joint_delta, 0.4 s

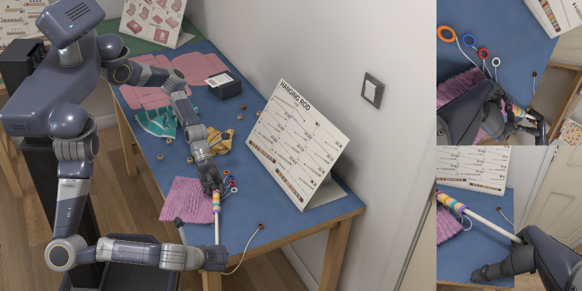R joints 90 39 -85 88 77 -61 -21, 459 -283 779, -4 44 -90, 97 23 7, 36, tips 60 -13 115, 21 42 62, 5 33 87, -10 37 59, -15 24 69. L joints 45 55 -110 97 59 -22 144, 449 -70 846, 13 -99 0, -38 -5 92, 9, tips 18 -29 107, 18 -63 108, 7 -44 64, -10 -42 57, -21 -41 52. Torso joints 543. Base. Camera 560 -1169 1953, -7 77 -63, 100 7 -2

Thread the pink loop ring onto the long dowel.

R501500500500501500500499t500500501i500500500m500500501r499503498l502500499 L472476524489458482530491t500497498i501504498m500500501r500501500l500500500 B500500500
